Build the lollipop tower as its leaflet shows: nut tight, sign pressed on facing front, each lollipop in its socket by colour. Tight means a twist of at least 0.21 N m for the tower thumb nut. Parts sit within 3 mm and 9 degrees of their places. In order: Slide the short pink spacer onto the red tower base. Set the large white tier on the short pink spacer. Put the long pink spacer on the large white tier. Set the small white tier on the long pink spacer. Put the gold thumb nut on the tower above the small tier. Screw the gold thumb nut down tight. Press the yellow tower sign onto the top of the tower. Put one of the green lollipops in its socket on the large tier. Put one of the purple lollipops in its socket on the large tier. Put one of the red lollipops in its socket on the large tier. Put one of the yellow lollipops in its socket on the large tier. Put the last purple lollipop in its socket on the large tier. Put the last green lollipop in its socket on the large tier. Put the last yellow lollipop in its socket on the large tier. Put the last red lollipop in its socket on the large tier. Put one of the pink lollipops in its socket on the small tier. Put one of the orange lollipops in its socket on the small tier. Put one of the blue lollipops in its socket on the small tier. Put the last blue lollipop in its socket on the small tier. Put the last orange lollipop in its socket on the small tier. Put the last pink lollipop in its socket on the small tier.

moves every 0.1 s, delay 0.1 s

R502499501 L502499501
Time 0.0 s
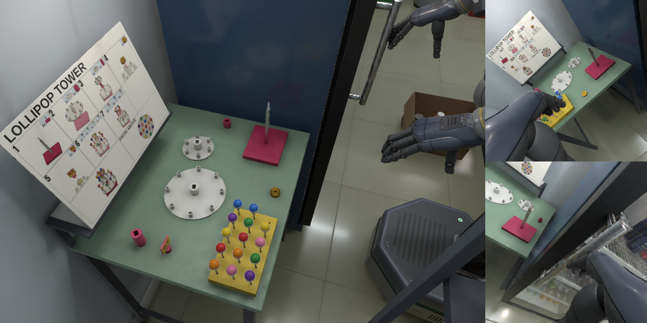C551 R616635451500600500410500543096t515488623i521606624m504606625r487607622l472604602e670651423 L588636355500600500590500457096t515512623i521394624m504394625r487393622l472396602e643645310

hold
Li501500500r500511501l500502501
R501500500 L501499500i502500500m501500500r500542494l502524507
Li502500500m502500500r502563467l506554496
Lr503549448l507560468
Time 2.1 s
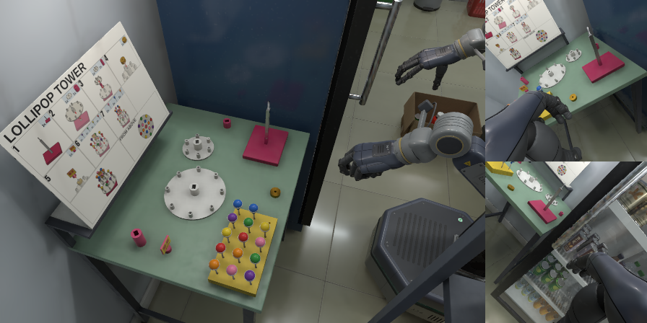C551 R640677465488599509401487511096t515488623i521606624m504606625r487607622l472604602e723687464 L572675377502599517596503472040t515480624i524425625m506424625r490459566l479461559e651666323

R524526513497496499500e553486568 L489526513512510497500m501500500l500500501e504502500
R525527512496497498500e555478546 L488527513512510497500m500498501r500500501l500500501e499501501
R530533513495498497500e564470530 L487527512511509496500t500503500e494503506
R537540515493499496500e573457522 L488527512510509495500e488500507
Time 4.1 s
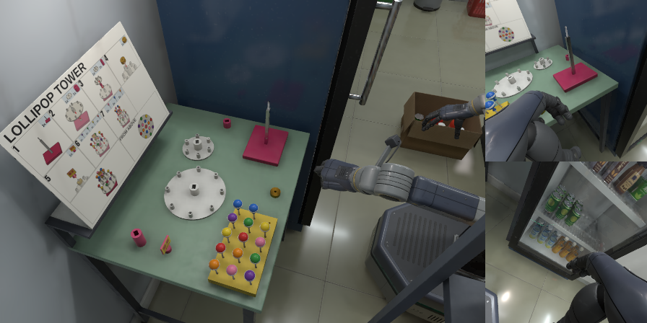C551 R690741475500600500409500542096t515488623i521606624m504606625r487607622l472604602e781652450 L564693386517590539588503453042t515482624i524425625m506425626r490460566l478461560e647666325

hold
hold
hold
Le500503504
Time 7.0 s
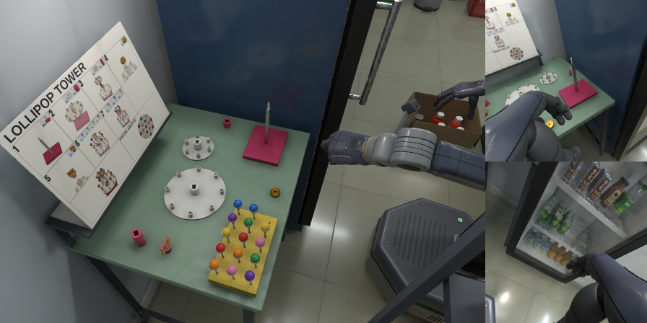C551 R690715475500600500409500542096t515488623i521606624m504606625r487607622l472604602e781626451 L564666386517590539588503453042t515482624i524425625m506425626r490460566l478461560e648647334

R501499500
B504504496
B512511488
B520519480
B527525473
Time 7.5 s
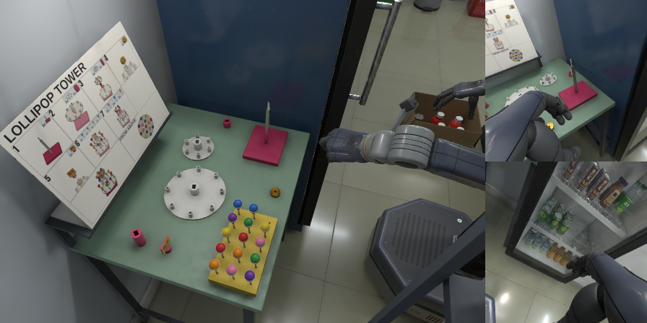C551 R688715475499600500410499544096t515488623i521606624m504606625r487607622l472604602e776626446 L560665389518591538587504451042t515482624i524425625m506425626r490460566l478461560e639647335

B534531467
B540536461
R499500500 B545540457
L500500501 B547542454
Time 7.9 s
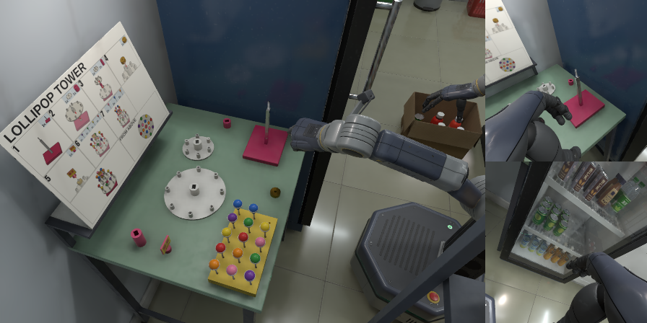C551 R674715471500600500416500554096t515488623i521606624m504606625r487607622l472604602e757626433 L537666399522590536581503442042t515482624i524425625m506425626r490460566l478461560e609647338

B548542453
B548542453
B547541455
B543538458
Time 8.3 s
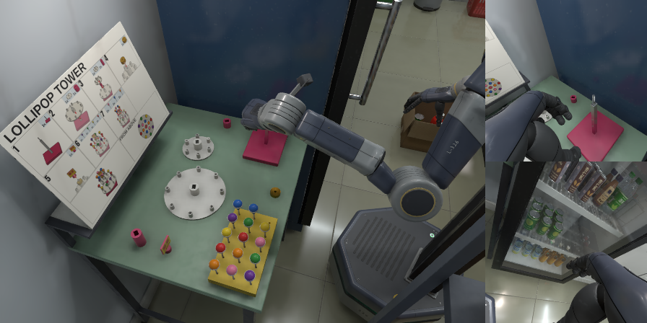C551 R655715469500600500424500566096t515488623i521606624m504606625r487607622l472604602e733626419 L510666418527590533572503431042t515482624i524425625m506425626r490460566l478461560e572647347

B538534463
B532529469
B525522475
B517515483
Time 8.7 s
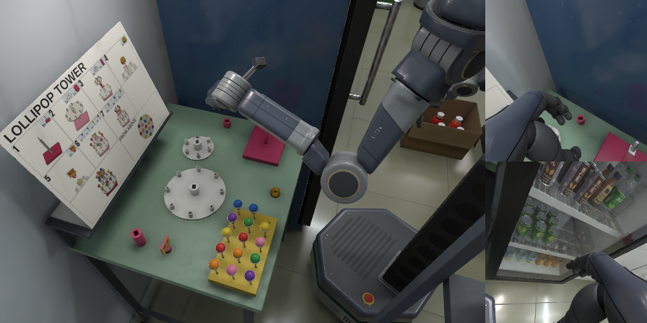C551 R641715470500600500432500573096t515488623i521606624m504606625r487607622l472604602e715626412 L491667435531590529564503423042t515482624i524425625m506425626r490460566l478461560e548647356

B508508491
hold
hold
hold
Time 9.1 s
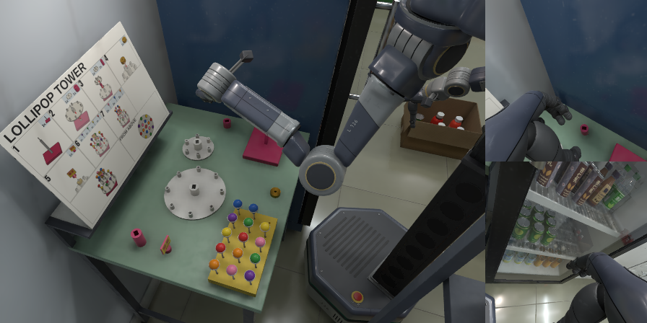C551 R639715470500600500434500575096t515488623i521606624m504606625r487607622l472604602e713626411 L488666439531591529562503422042t515482624i524425625m506425626r490460566l478461560e544647357

hold
hold
hold
hold
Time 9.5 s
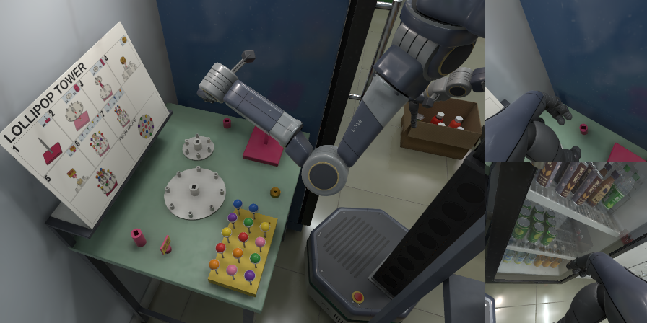C551 R639715470500600500434500575096t515488623i521606624m504606625r487607622l472604602e712626411 L488666439532590529562503422042t515482624i524425625m506425626r490460566l478461560e544647357

hold
hold
L508503488501498501500e513504489
L515508475501495503500e530509480
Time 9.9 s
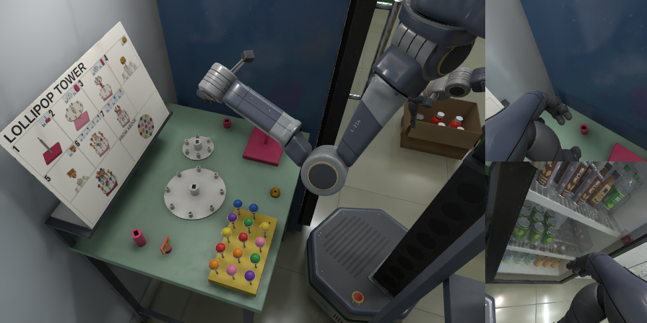C551 R639715470500600500434500575096t515488623i521606624m504606625r487607622l472604602e712626411 L488666438531591529562504422042t515482624i524425625m506425626r490460566l478461560e546647356

L523511463502493504500e551518486
L528513457502492504500e567525504
L527512459502492504500e568524522
L524511464501493504500e560520540
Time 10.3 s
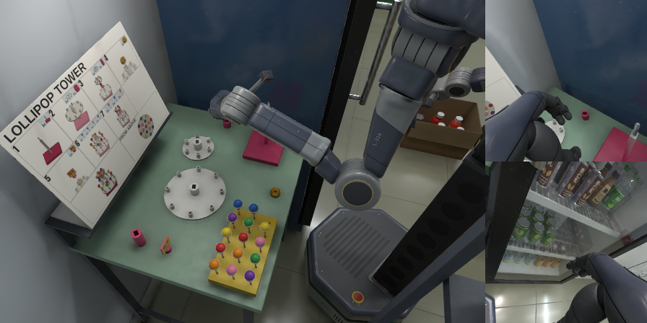C551 R639715470500600500434500575096t515488623i521606624m504606625r487607622l472604602e712626411 L498672422522591535571510430042t515482624i524425625m506425626r490460566l478461560e573657357

L522512467500494503500
L518510471500495503500
L514507477500496502500
L509505487
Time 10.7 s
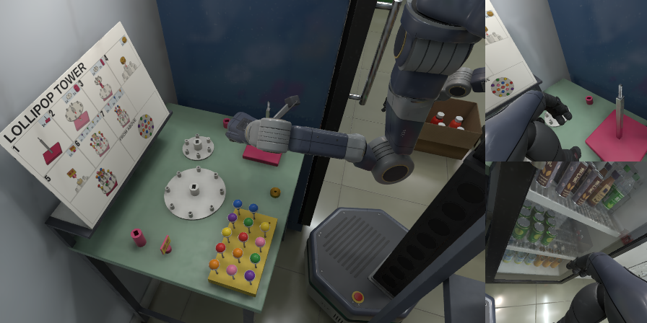C551 R639715470500600500434500575096t515488623i521606624m504606625r487607622l472604602e712626411 L506676408512591539577516438042t515482624i524425625m506425626r490460566l478461560e588661388

hold
hold
hold
L502500500500500500500
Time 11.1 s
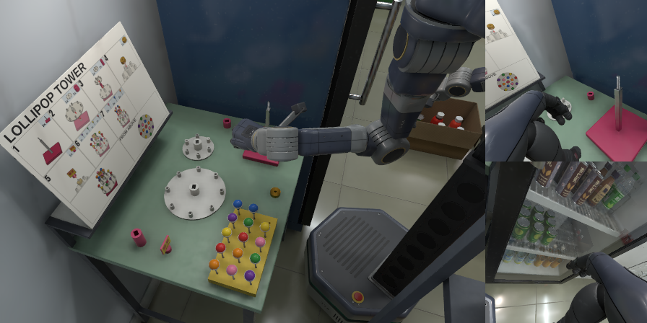C551 R639715470500600500434500575096t515488623i521606624m504606625r487607622l472604602e712626411 L507677406512592538577516438042t515482624i524425625m506425626r490460566l478461560e588660389

hold
hold
L500500501
L499500501e498500501
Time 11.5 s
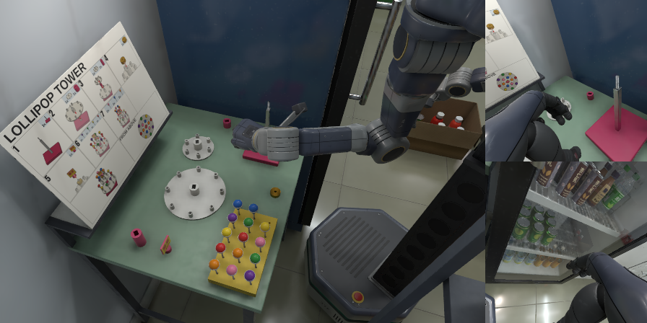C551 R639715470500600500434500575096t515488623i521606624m504606625r487607622l472604602e712626411 L508677406512592538577516438042t515482624i524425625m506425626r490460566l478461560e588660390

L499500502501501500500e497500502
L499499504e497500502
L498499506502501500500e497500501
L497499506502501500500e497500501
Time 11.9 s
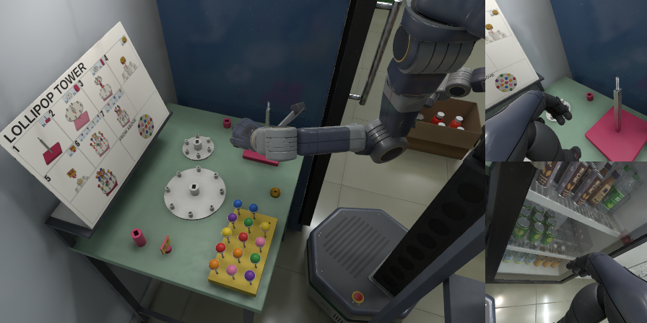C551 R639715470500600500434500575096t515488623i521606624m504606625r487607622l472604602e712626411 L507677408512591539576516438042t515482624i524425625m506425626r490460566l478461560e587660391

L497499506502501500500e496500501
L497498508502501500500e495500501
L496498508502502499500e494500501
L495498508502502499500e493499500
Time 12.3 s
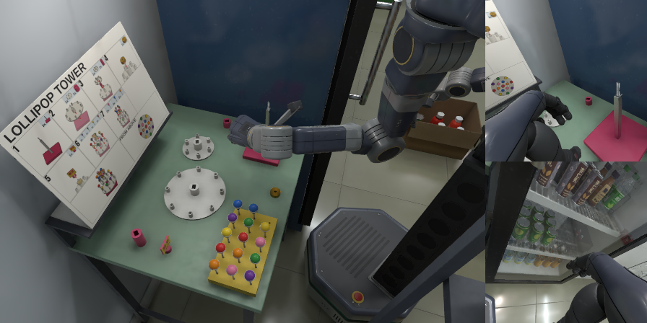C551 R639715470500600500434500575096t515488623i521606624m504606625r487607622l472604602e712626411 L505676411514590542575518437042t515482624i524425625m506425626r490460566l478461560e584660391

L494498508502502500500e493500500
L494498509502502500500e493501499
L494498508502502500500e493500498
L494498506501502500500e493500497
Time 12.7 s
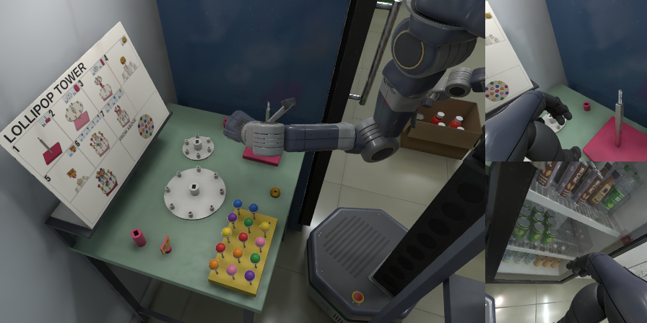C551 R639715470500600500434500575096t515488623i521606624m504606625r487607622l472604602e712626411 L503676415516588544573519435042t515482624i524425625m506425626r490460566l478461560e581660391

L494499505501502500500e493500496
L494500505501502500500e493501495
L495500505500502500500e493501494
L495500503499502500500e493500494
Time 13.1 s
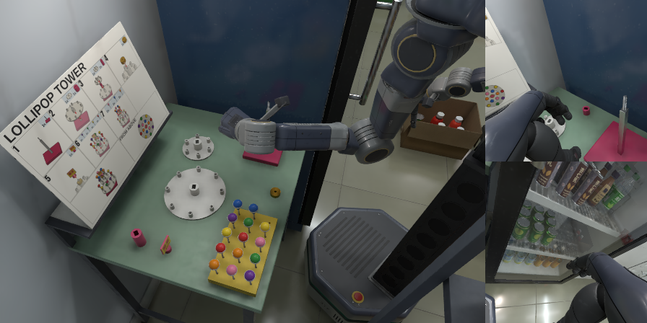C551 R639715470500600500434500575096t515488623i521606624m504606625r487607622l472604602e712626411 L500675418518588544571520432042t515482624i524425625m506425626r490460566l478461560e578660389

L495501502499502499500e492500493
L496502501499502499500e493500493
L497503499499502499500e494500493
L498503499499502499500e495500492
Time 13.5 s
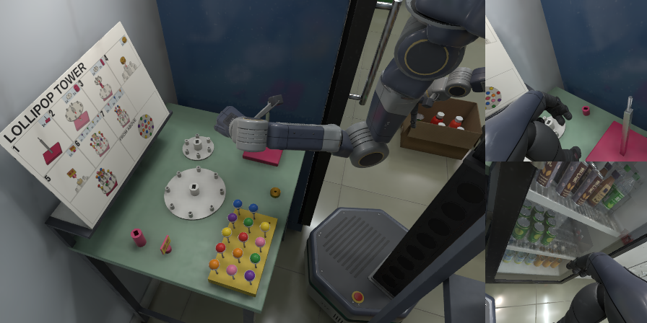C551 R639715470500600500434500575096t515488623i521606624m504606625r487607622l472604602e712626411 L497676418521588542569517429042t515482624i524425625m506425626r490460566l478461560e574660386

L498504498499502499500e496500491
L499505497498501499500e496500492
L500505497498501498500e497500493
L501505497498501498500e497500493
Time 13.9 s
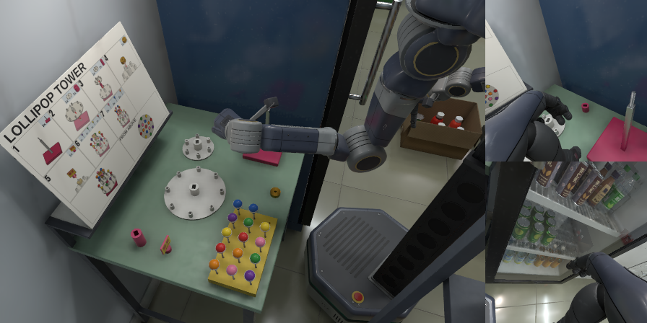C551 R639715470500600500434500575096t515488623i521606624m504606625r487607622l472604602e712626411 L497678417523589539568514428042t515482624i524425625m506425626r490460566l478461560e573660382

L501504497498501499500e498500493
L501504497499501499500e499500494
L501504497499501499500e499500495
L501503498e499500496
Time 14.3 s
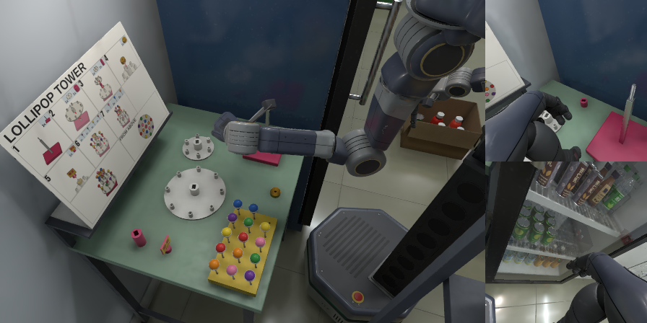C551 R639715470500600500434500575096t515488623i521606624m504606625r487607622l472604602e712626411 L497681416526589537567511426042t515482624i524425625m506425626r490460566l478461560e572660380

L501502498499500499500
hold
hold
L496507513500497499500
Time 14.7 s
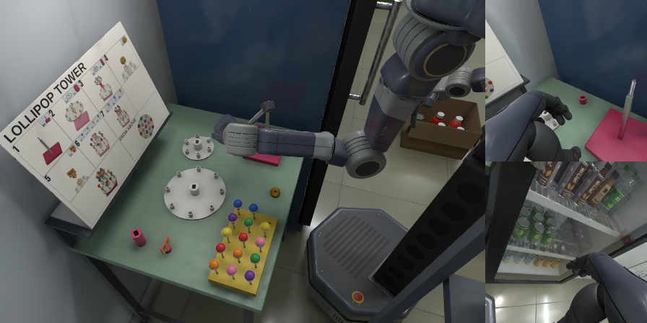C551 R639715470500600500434500575096t515488623i521606624m504606625r487607622l472604602e712626411 L497682415527589536567509426042t515482624i524425625m506425626r490460566l478461560e572660379

L492515527500494498500
L490520540499493498500
L488523548499492498500
L487524552500490498500
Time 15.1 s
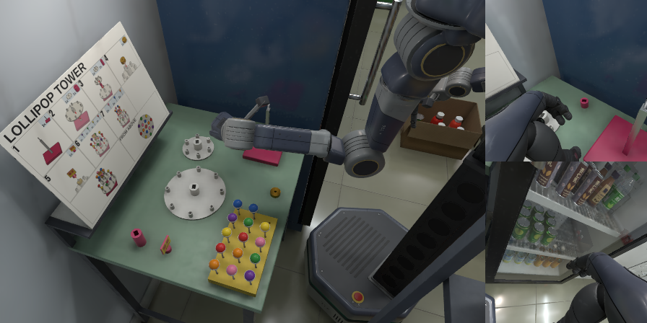C551 R639715470500600500434500575096t515488623i521606624m504606625r487607622l472604602e712626411 L493689429527589537573506432042t515482624i524425625m506425626r490460566l478461560e571660380

L487524552500490498500
L488524552500489497500
L489524550500488497500
L492521540501490498500
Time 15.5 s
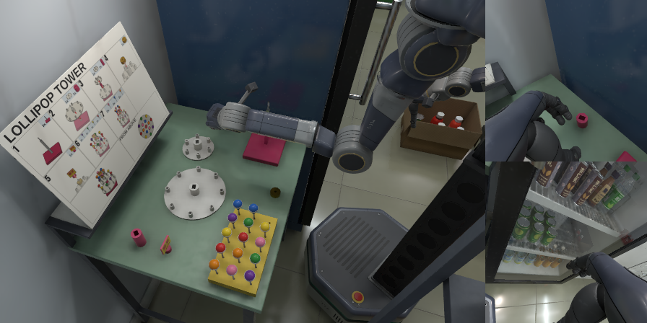C551 R639715470500600500434500575096t515488623i521606624m504606625r487607622l472604602e712626411 L487700452526588541583502444042t515482624i524425625m506425626r490460566l478461560e564659384

L494515527501491499500
L497508513
L500502504500498500500
hold
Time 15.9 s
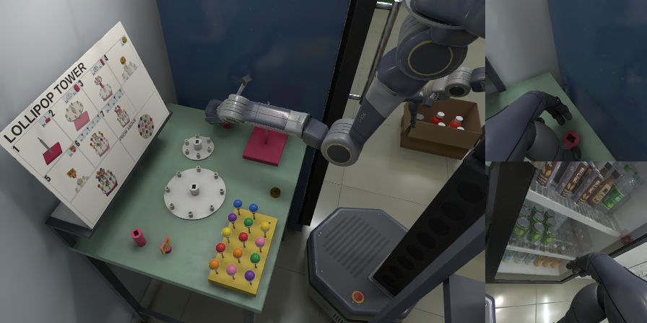C551 R639715470500600500434500575096t515488623i521606624m504606625r487607622l472604602e712626411 L484706462524587544588500452042t515482624i524425625m506425626r490460566l478461560e562658387

hold
L500511499t500496500i500504500m500505500
L500521499t500495500i500505500
L500517499i500505500m500506500
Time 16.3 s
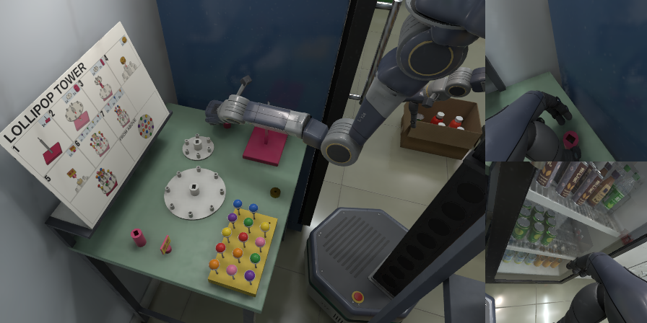C551 R639715470500600500434500575096t515488623i521606624m504606625r487607622l472604602e712626411 L485709462524587544588500452038t515480624i524427625m506427626r490460566l478461560e561658387

L500509499t500496500i500505500m500506500
L501504499t500497500i500505500m500506500
Lt500497500i500505500m500506500
Lt500496500i500505500m500506500
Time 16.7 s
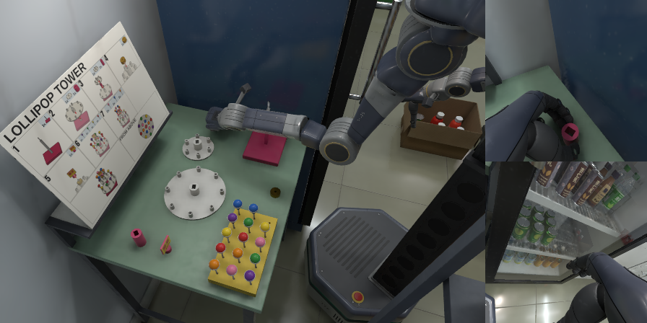C551 R639715470500600500434500575096t515488623i521606624m504606625r487607622l472604602e712626411 L484713462523587544588500453027t515476624i524433626m506435626r490460566l478461560e561658387

Lt500496500i500505500m500506500
Lt500501500i500506500m500500499
Lt500496499i500502499m500503498
L501497500t501488497i499503498m500506497r500500498l501499498
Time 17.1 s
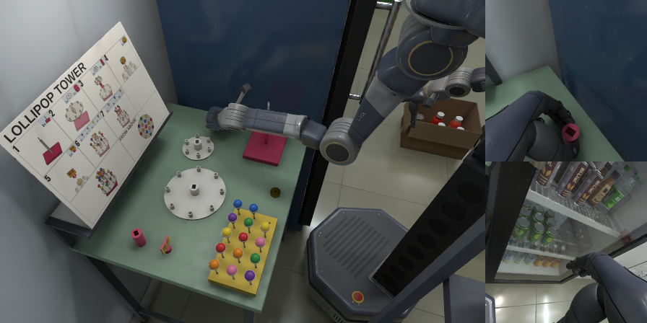C551 R639715470500600500434500575096t515488623i521606624m504606625r487607622l472604602e712626411 L484713462523587544588500453024t515476625i524438626m506437626r490460566l478461560e561658387

L501493500t501482496i499505498m500508498r500500497
L500487500t501486497m500506498l501500497
L501482499500498500500m500507497r500500497l500500497
L505472494500491500500i498507498r500500497
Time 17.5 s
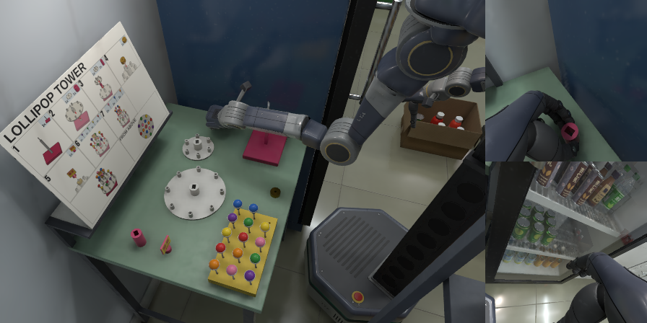C551 R639715470500600500434500575096t515488623i521606624m504606625r487607622l472604602e712626411 L484708462523587544589500454021t515474624i524437625m507438626r490460563l479461557e562658387

L510463489500482500500m499508497r500500497l500500498
L515454484500476500500t501486497r500500497l501499498
L520448481501474500500t501484496i499508498m499509497l501499498
L523446478501473500500t501483495i499509497m500509496r500499497l500499498
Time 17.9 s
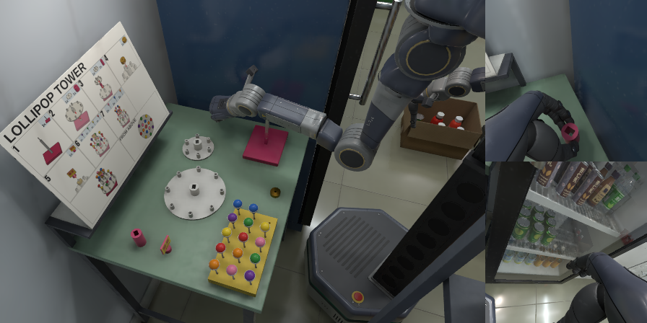C551 R639715470500600500434500575096t515488623i521606624m504606625r487607622l472604602e712626411 L489692457510587549598500480021t515474624i523437625m506439626r491460560l479460554e576661382

L526448477500473500500l500500498
L531452476500474499500i499508497l500500498
L535457475500474499500r499499499l500499498
L540463474500474499500
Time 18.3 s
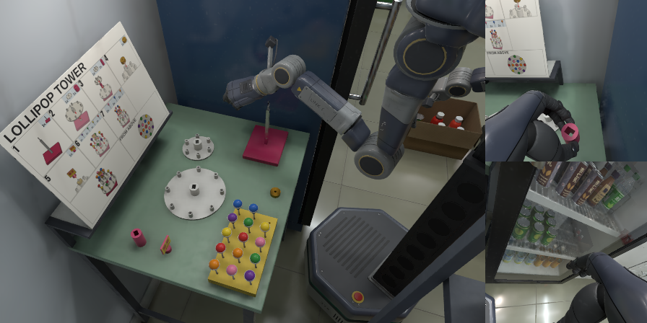C551 R639715470500600500434500575096t515488623i521606624m504606625r487607622l472604602e712626411 L502667445487586549597501526020t515474624i524438625m506439625r490459557l479459551e584661377

L543471474500474500500
L538485479499478500500r500499499
L528498486499484499500
L515503493500491499500
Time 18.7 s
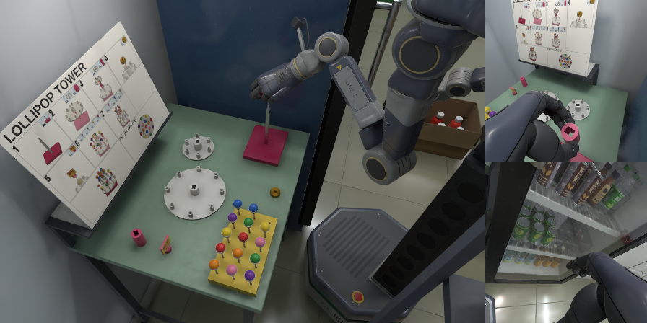C551 R639715470500600500434500575096t515488623i521606624m504606625r487607622l472604602e712626411 L517659436472586543584501554020t515474624i524438625m506439625r490458556l478458551e587661373

L505502498
hold
hold
hold
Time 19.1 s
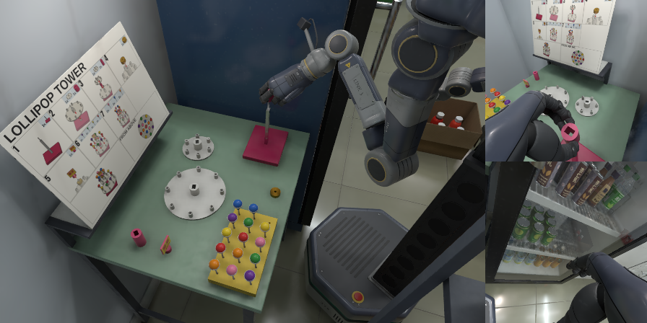C551 R639715470500600500434500575096t515488623i521606624m504606625r487607622l472604602e712626411 L519660435470586541581500558020t515474624i524438625m506439625r490458556l478458551e587661373

hold
hold
L500501500
hold
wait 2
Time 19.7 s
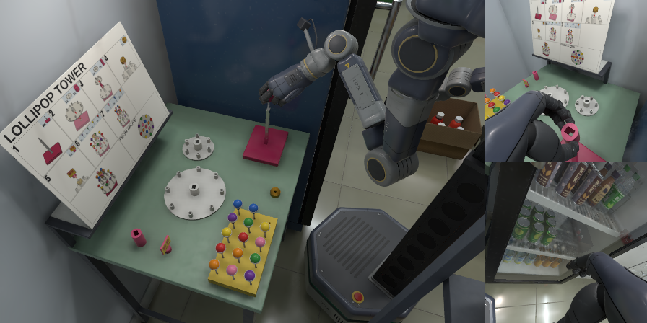C551 R639715470500600500434500575096t515488623i521606624m504606625r487607622l472604602e712626411 L519660435471586541582500558020t515474624i524438625m506439625r490458556l478458551e587661373

L500506500496499496500
L501513501492497493500
L500517502494498495500
L500520501
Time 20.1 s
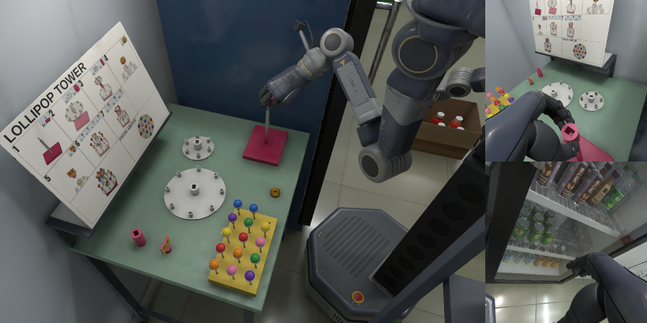C551 R639715470500600500434500575096t515488623i521606624m504606625r487607622l472604602e712626411 L519665436475591534580499560020t515474624i524438625m506439625r490458556l478458551e584661376

L501520499
L501520498
L501525498
L501532499
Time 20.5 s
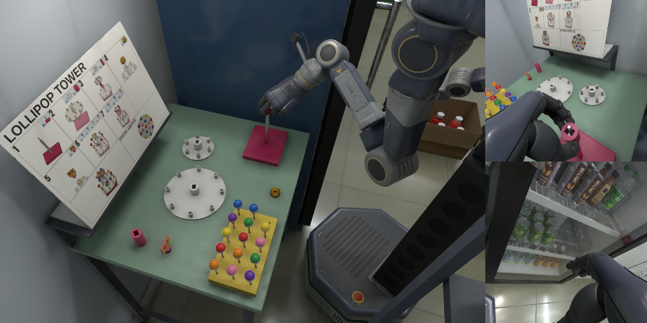C551 R639715470500600500434500575096t515488623i521606624m504606625r487607622l472604602e712626411 L519675436476591534580499560020t516473624i524438625m506439625r490458556l478458551e588660371

L500536499
L501537499
L501536499
L501536498
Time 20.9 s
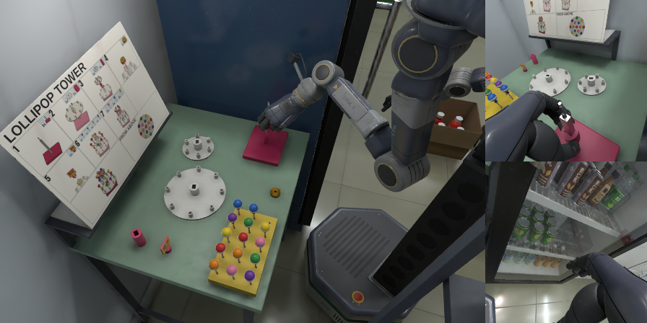C551 R639715470500600500434500575096t515488623i521606624m504606625r487607622l472604602e712626411 L519692436476591534580499560020t516473624i524438625m506439625r490458556l478458551e592659368

L501536499
L501534499
L501525498
L501515498
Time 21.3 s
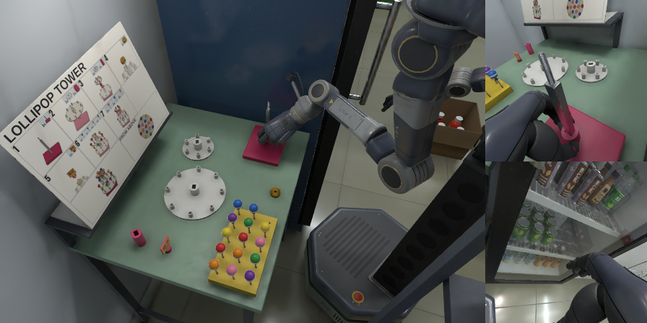C551 R639715470500600500434500575096t515488623i521606624m504606625r487607622l472604602e712626411 L519706436476591534580499560020t516473624i524438625m506439625r490458556l478458551e594659367

L501508499
L501504499
hold
hold
